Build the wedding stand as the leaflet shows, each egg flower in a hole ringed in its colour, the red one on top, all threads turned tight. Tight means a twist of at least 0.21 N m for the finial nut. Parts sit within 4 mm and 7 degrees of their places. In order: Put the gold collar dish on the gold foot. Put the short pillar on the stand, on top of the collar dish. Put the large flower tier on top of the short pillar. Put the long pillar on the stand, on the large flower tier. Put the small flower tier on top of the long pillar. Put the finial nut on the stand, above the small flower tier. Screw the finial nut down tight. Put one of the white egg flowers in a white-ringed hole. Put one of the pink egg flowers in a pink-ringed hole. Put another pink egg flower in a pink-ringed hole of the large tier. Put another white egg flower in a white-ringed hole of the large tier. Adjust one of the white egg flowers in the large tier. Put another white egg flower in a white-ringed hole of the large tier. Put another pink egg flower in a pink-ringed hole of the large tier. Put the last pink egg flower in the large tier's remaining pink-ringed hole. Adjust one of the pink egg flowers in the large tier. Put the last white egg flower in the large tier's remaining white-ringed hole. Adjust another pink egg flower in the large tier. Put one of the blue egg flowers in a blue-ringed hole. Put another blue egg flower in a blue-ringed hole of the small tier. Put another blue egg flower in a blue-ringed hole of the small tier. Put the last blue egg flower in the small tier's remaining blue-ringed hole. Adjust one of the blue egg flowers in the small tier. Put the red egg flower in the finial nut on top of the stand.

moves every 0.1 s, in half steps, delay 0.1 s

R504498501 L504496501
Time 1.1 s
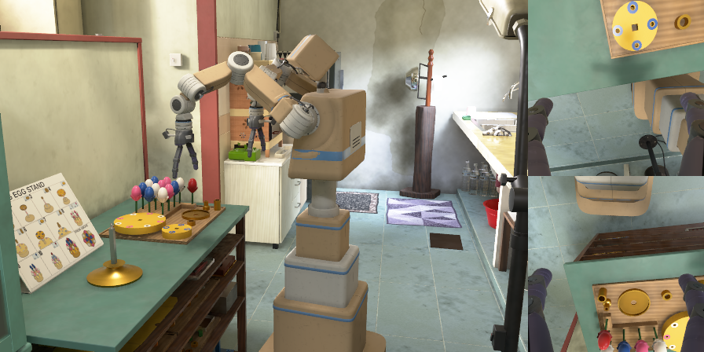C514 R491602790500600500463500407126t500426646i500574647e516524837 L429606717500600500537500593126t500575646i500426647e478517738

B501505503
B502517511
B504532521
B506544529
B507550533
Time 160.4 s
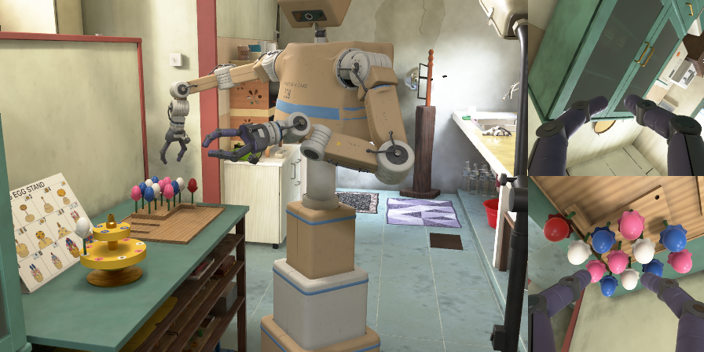C514 R402614803480595524429502430050t500466646i500533646e462528807 L468559564413514453547552429016t500516646i500484647e582572584

hold
hold
hold
hold
R498514493
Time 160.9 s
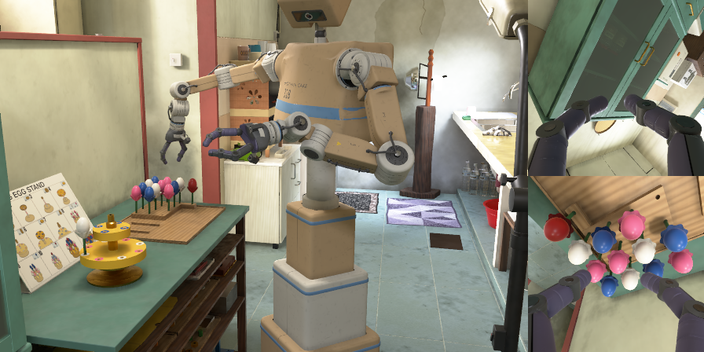C514 R402614804480595524429502430050t500466646i500533646e462528807 L468558564413514453547552429016t500516646i500484647e582572584

R495536490499498502500
R492554487
R488560485499498502500
R490550486497498503500
R495532490
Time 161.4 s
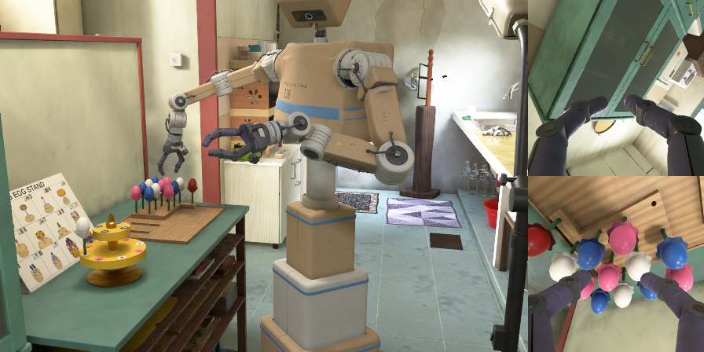C514 R399628800479595522430501429050t500466646i500533646e459536802 L468558564413514453547552429016t500516646i500484647e582572584

R500514494
R503502499
hold
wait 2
R503496499
R503506499
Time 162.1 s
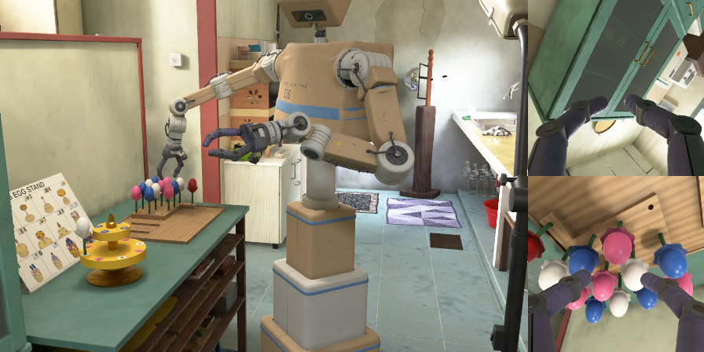C514 R398630800478595522430500429050t500466646i500533646e459537801 L468558564413514453547552429016t500516646i500484647e582572584

R501526496502500501500
R501542496
R503544499
R504542499
R503536499
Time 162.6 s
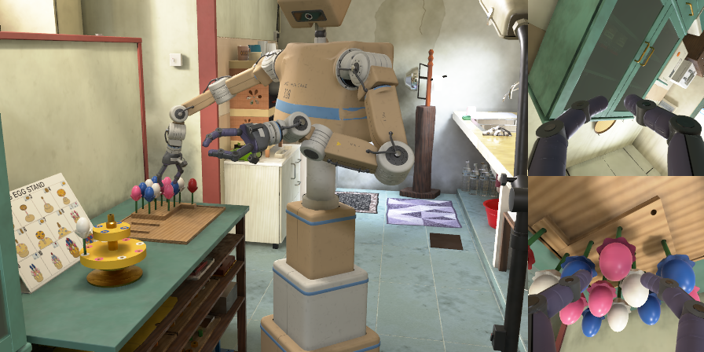C514 R398640799478595522430501429050t500466646i500533646e458543796 L468558564413514453547552429016t500516646i500484647e582572584

R503524499
hold
hold
hold
hold
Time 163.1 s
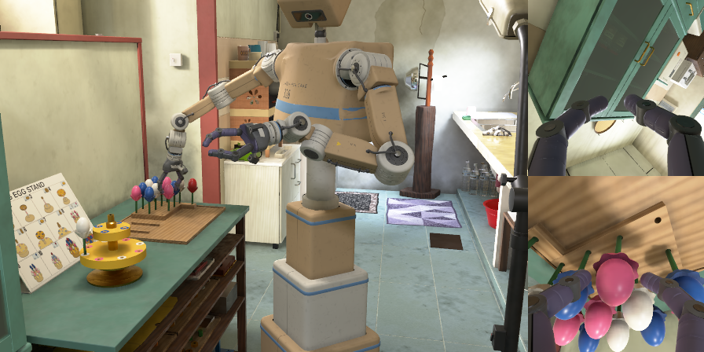C514 R398644799478595522430500429050t500466646i500533646e458545794 L468558564413514453547552429016t500516646i500484647e582572584

hold
R504496501
hold
R502496501
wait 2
Rt500506500i500494500
